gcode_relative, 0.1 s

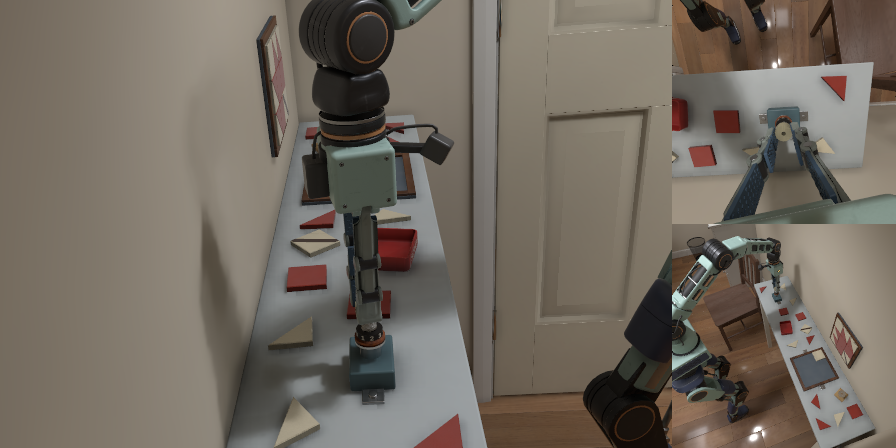R 652 89 102, 0 0 -100, 12 99 0, 25. Base. Camera 840 725 518, -22 -87 -44, -95 29 -8

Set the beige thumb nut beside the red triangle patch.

G91 G1 X0.2 Y-0.4 Z0.1 A0.0 B0.0 C11.4 S0.2
